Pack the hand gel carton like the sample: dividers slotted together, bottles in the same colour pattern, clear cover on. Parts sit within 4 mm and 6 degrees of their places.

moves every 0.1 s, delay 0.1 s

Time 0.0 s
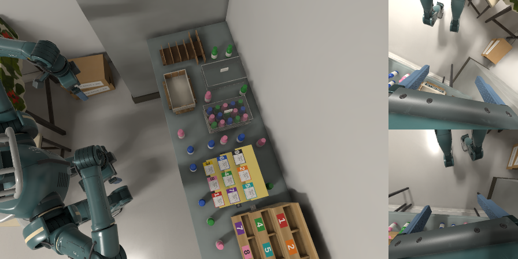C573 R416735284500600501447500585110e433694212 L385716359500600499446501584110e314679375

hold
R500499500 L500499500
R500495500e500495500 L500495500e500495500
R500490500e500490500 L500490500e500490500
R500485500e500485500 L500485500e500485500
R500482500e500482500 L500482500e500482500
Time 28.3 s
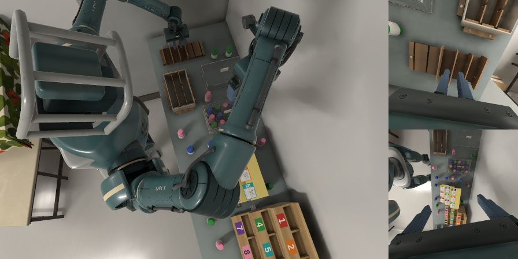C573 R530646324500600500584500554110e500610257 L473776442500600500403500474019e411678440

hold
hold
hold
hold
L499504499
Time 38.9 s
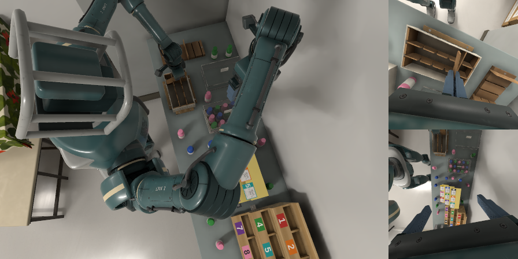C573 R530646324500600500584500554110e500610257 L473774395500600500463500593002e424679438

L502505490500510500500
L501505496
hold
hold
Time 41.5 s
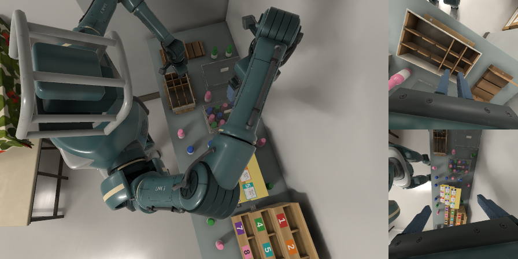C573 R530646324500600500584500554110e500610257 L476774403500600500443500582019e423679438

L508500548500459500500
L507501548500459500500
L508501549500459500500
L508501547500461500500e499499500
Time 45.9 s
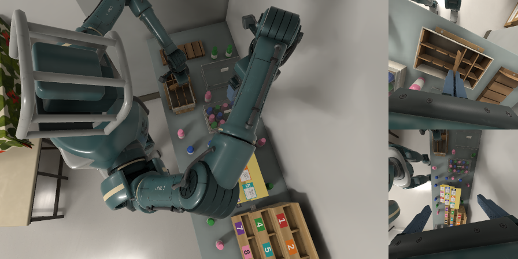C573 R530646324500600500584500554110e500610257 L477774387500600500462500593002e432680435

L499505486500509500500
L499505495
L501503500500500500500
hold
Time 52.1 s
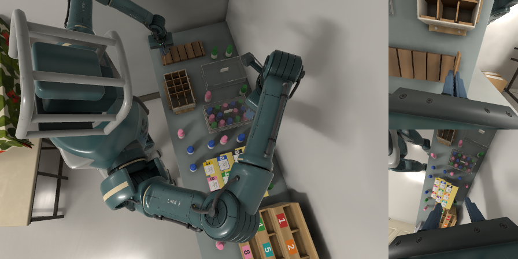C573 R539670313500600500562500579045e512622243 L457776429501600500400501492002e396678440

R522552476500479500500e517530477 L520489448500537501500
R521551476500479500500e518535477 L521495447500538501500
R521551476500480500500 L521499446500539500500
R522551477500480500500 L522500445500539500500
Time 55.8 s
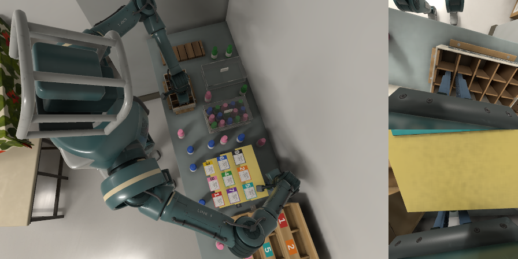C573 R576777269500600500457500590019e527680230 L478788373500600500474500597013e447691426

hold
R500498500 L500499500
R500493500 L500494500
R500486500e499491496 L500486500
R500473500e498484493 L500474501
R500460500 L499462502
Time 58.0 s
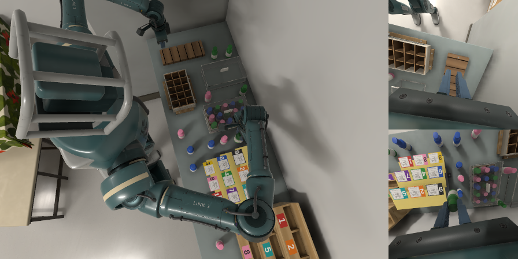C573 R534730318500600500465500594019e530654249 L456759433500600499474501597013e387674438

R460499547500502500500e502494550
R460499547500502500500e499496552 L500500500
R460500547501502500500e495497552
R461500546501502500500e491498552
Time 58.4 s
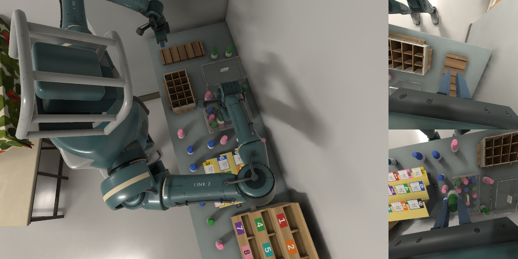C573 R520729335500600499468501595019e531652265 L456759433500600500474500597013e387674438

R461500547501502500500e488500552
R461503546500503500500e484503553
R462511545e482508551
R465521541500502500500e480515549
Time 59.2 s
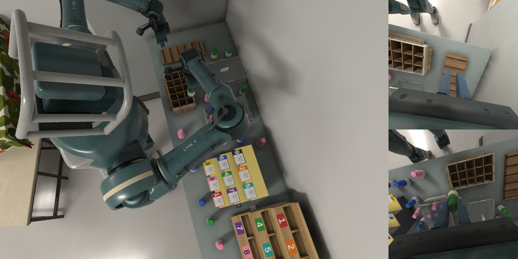C573 R490746370500600500474500596019e517664308 L456759433500600500474500597013e387674438

R499541501
R500529499
R501517499
R501509500
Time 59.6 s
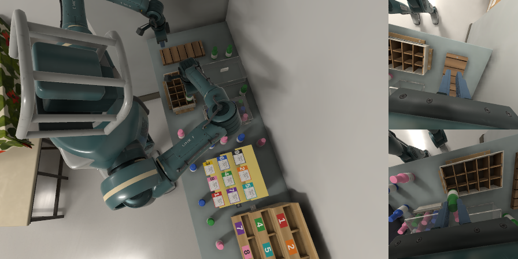C573 R489761371500600500474500596019e516671310 L456759433500600500474500597013e387674438

hold
hold
hold
R502503501
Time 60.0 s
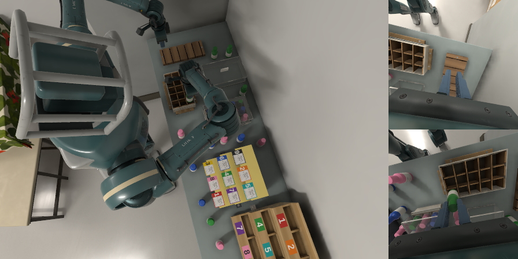C573 R489763371500600500474500596019e516673311 L456759433500600500474500597013e387674438

R503507501
R502513501
R501517500
R500521500
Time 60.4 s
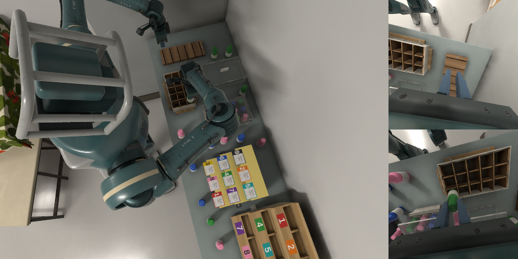C573 R490767372500600500474500596019e515675311 L456759433500600500474500597013e387674438

R500522500e499524499
R500517500
R500511500500500500510
R500505500500500500506
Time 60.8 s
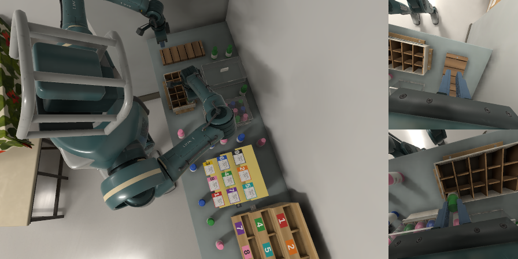C573 R490775372500600500474500596020e515683311 L456759433500600500474500597013e387674438

hold
hold
R500499500 L501500499500499500523
R500494500 L502500494
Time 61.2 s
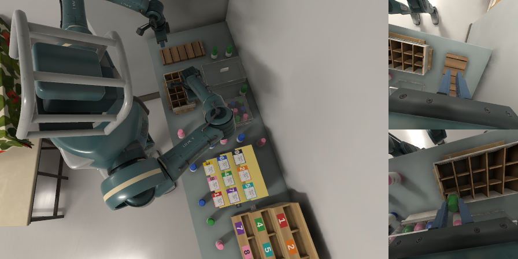C573 R490776372500600500474500596025e515684311 L456759433500600500474500597013e387674438

R500487500 L504501487500498500500
R502476499 L507501475500495500500
R505468497 L510502462500493500500
R516469490500500499500 L513502451501491500500e529498504
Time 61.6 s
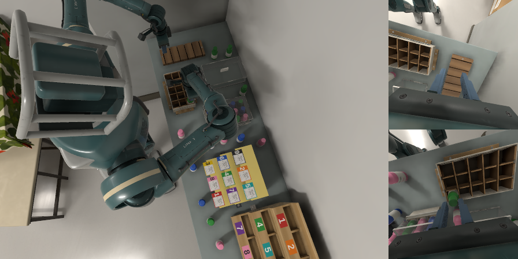C573 R491768372500600500473500596025e516681310 L458759426500600500469500595036e390674439

R528476482501500498512 L515502444500490500500e538498504
R540486475501500497500 L516502442500489500500e546499502
R547494470501500496500 L516503441500489500500e551501500
R551498468501500496500e518487465 L516502441500489500500
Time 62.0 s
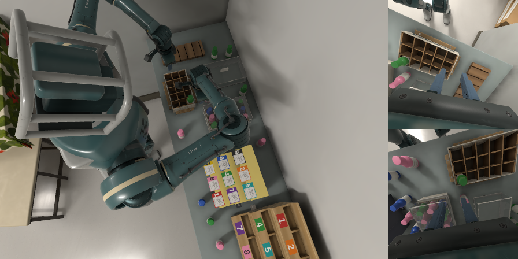C573 R503760363504600501474500596037e523672301 L464760403500600501456499590036e405674440

R551500467501500496500 L516502441499489500500
R551500468501500496500 L516502441499489499500
R550501468501500496500 L515503441499489499500
R551500468501501495500 L515502441499489500500
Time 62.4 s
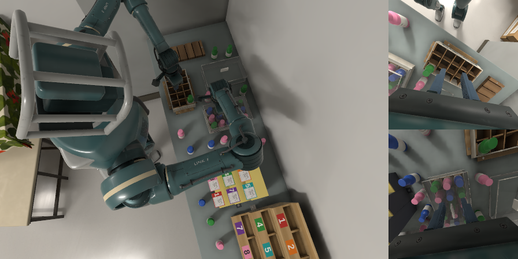C573 R527760348510599503473499596037e531668281 L471761375500600500441500581036e435678434

R551500467501500495500e507494467 L516502441499489500500
R551499467501500495500 L516502441500489500500
R551500467501500496500 L515502441500489500500
R552501467501500496500 L515502440499489500500e545514454
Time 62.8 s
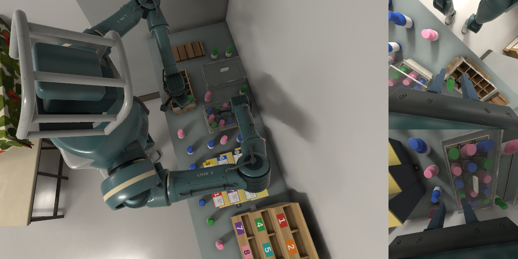C573 R546759336516599505474500596037e533667271 L477762354500600501431499572036e452683424

R550503468501500496500e502510469 L516502441499489499500
R547507471501500496500e501515473 L516502442500489499500
R541513473500500496500 L515503442499489500500
R529516482500500497500 L514504445499490500500
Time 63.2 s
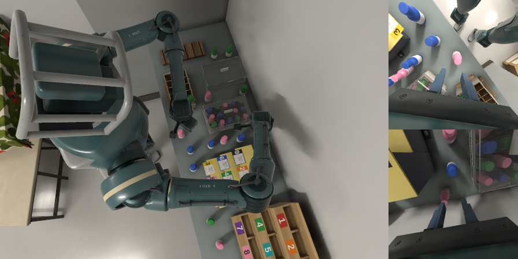C573 R566761323521598506473500596037e534671258 L484763329500600501420500560036e469689403

R516518490 L513507450499491500500
R507513496 L510509463500493499500
R502508499 L506511477500496499500
L503510490
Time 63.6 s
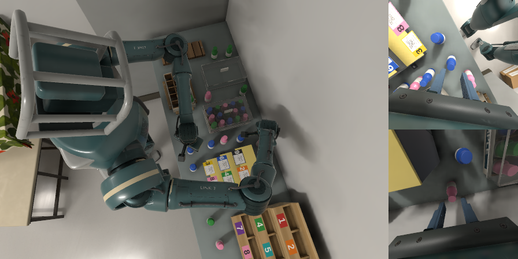C573 R572768319523597506473500596037e534676256 L489767310500600501413500550036e477695382

L501507498
hold
hold
hold
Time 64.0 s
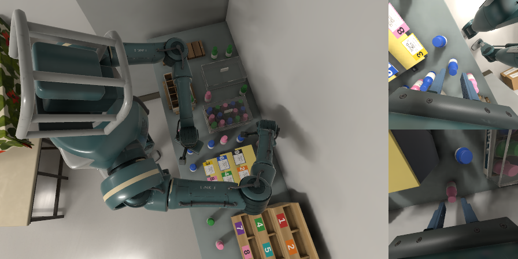C573 R572768319523597506473500596037e534676256 L489769310500600500413500550036e477696381

L501504501
L502509503
L502515503
L501518502
L500517500
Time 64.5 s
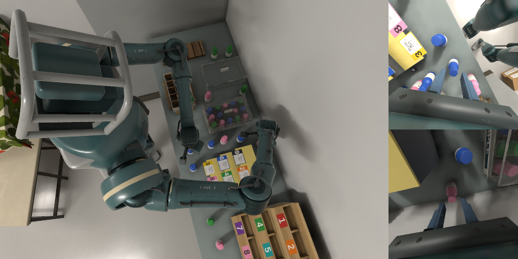C573 R572768319523597506473500596037e534676257 L489772310500600500413500550036e476698381

L500513499500500500464
L500507500
hold
L500500500
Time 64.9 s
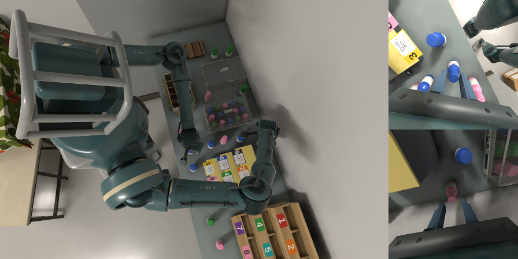C573 R572768319523597506473500596037e534676257 L489778310500600500413500550025e475701380

hold
hold
L500499500
L500494500
L500486500
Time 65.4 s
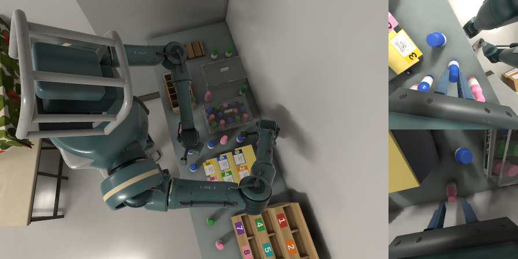C573 R572768319523597506473500596037e534676257 L489778310500600500413500550019e475701380

L500472503
L499460508
L498453519
L496454530
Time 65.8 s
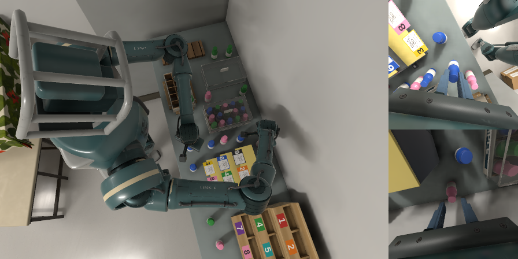C573 R572768319523597506473500596037e534676257 L489765313500600500413500550020e476695383

L495463544
L494475554
L494488561
L494497562
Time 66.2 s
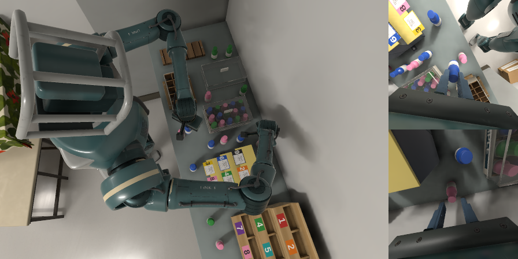C573 R572768319523597506473500596037e534676256 L487751331500600500413501550020e471685401

L494500562
L494500561
L493500562
L493501562
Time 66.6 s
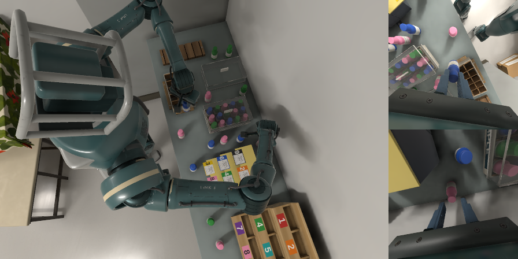C573 R572768319523597506473500596037e534676256 L485750357500600500413500550020e455681421

L493501563
L494501563
L494502563
L494506561
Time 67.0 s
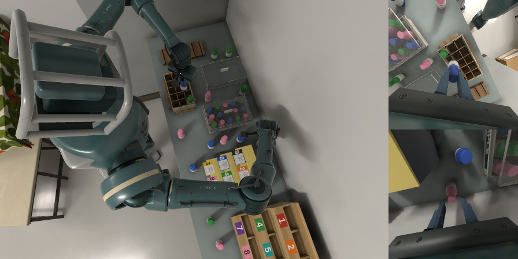C573 R572768319523597506473500596037e534676256 L482751383500600499413500550020e433679435

L494514555
L495522547
L497526532e487505502
L498525516e497505500
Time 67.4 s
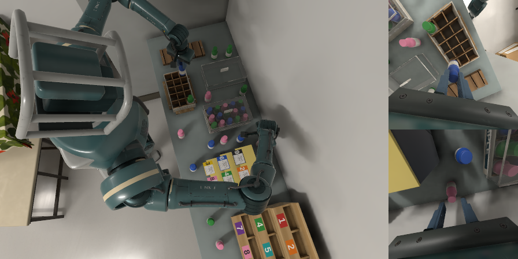C573 R572768319523597506473500596037e534676256 L479758405500600500413500550020e418679439

L500517505
L500509500
hold
hold
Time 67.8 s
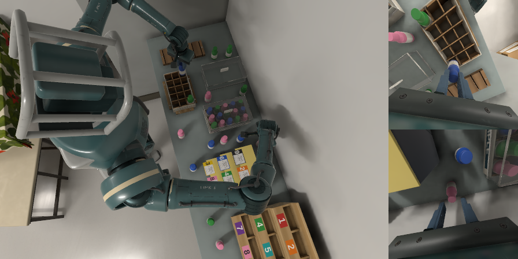C573 R572768319523597506473500596037e534676256 L479764407500600500413500550020e417681439

hold
R500503499 L501504500
R500506499 L501509501
R500510499 L500515500
R500511499 L500519500
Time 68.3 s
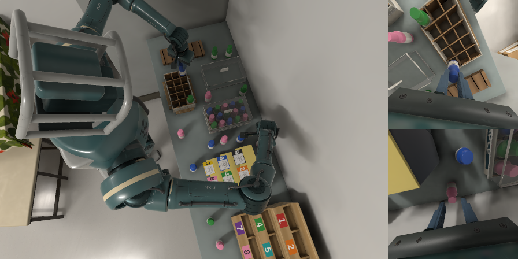C573 R572769319523597506473500596037e534677257 L479766407500600500413500550020e418682439

R500513499 L500523500
R500514500 L501522500
R500512500 L500517500
R501507500501500499463 L500511500500500500510
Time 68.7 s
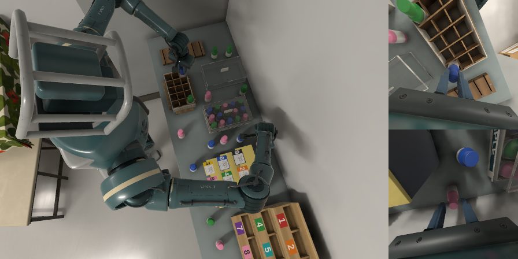C573 R572775318523597506473500596037e534680258 L479774407500600500413500550020e420686438

R500504500 L500505500500500500505
hold
hold
hold
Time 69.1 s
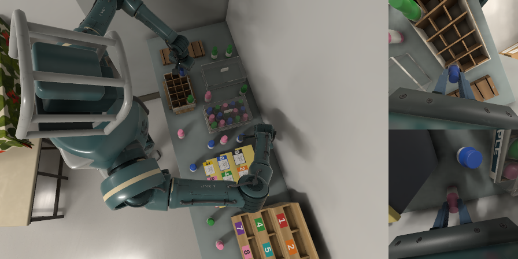C573 R572777319524597507473500596021e534681258 L479777407500600500413500550025e421687437

hold
R500498500 L500499500
R500493500e501493501 L500495500
R500486500 L500488500
R500472500 L500476500
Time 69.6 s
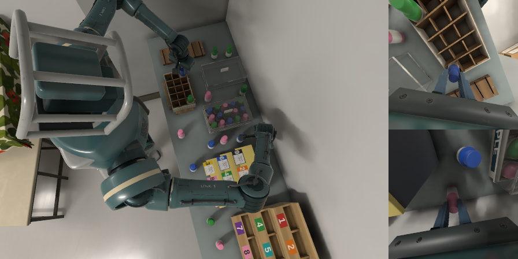C573 R572775319524597507473500596020e534680258 L479776407500600500413500550025e420687438

R499459501 L499466501
R494449506500497500500 L495463504
R487446511499493501500e498470492 L490466510
R476450520499488501500e498471500 L481474521
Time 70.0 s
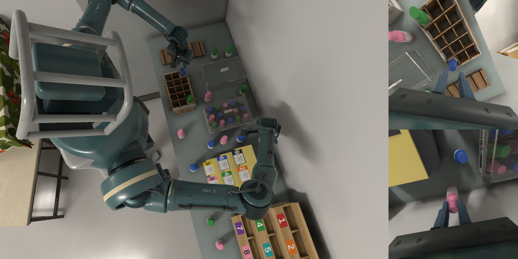C573 R571757320524597508471500596020e534672254 L478762408500600500413500550025e416682439

R466460529500483500500e498477505 L472484532
R458475536500478500500e499485513 L465493539
R454488538500476500500e500492521 L464500540
R452496540500475500500e500497525 L468503536
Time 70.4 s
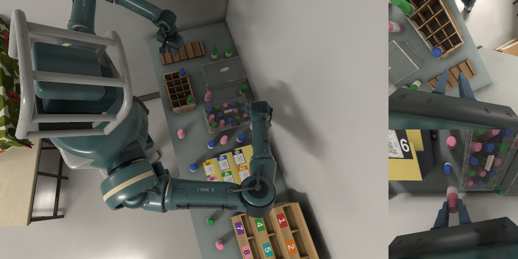C573 R556743332521597513447500585020e533662255 L466756422500600500413500550025e400678440

R451499540500474500500e499499529 L473505531
R450500541500474501500e498500532 L481506521
R451500540500475501500e497502534 L489507512
R451500540501475501500e495503536
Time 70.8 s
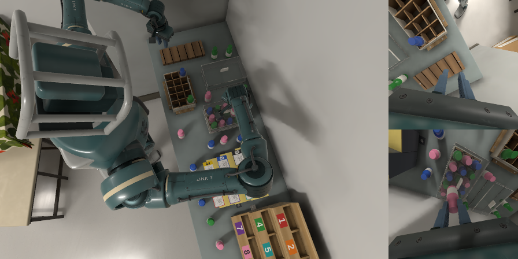C573 R536742349515597519420501560020e533661267 L456758433500600500413500550025e387677438

R451500540501474500500e493503537 L498502502
R451500540500474500500e490504540
R451500540500475500500e488506540 L500500500
R451501539500475500500e485508541
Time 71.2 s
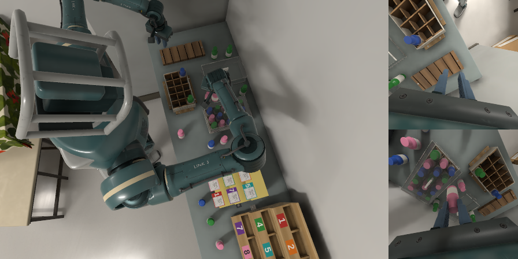C573 R512743368506597523402500522020e528663287 L456759433500600500413500550025e386677438

R451502539501475500500e483511540
R452510538501475501500e480517541
R455518536501477500500e478519538
R464531528501482500500
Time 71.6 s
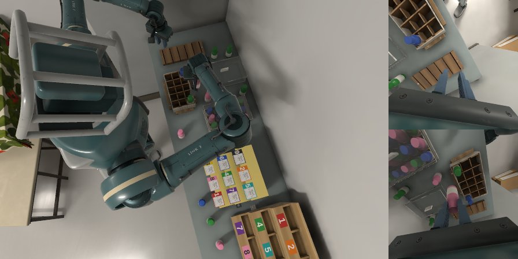C573 R492747384497597524401500487020e520669304 L456759433500600500413500550025e386677438

R475538519500487500500
R487536510500493500500
R495528505
R499518501
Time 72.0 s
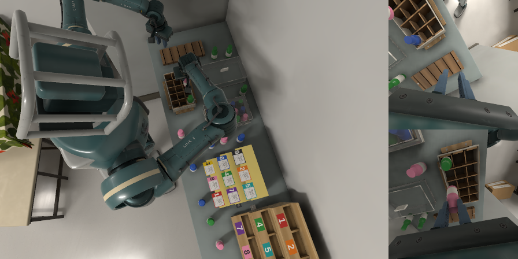C573 R485761390494597523403500474020e514680312 L456759433500600500413500550025e386677438

R500509500500500500500
hold
R501501500
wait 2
R499503499
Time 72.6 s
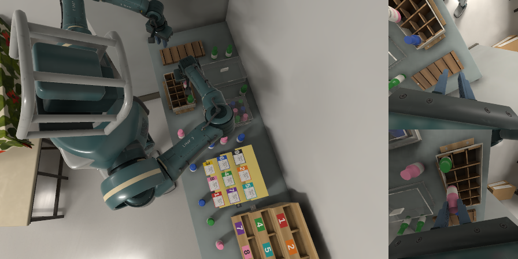C573 R485763390494597523403500474020e514682312 L456759433500600500413500550025e386677438

R498507500
R498513500e497505502
R500517500e496508503
R500521499e496511502
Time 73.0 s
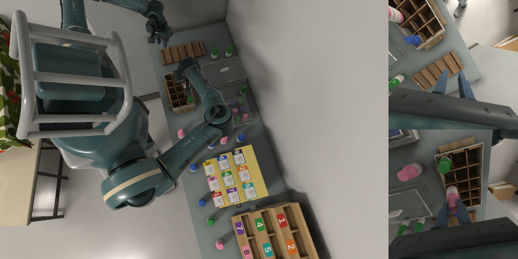C573 R485766390494597523403500474020e513683313 L456759433500600500413500550025e386677438

R500521500
R499516500
R500510500500500500510
R500505500500500500505
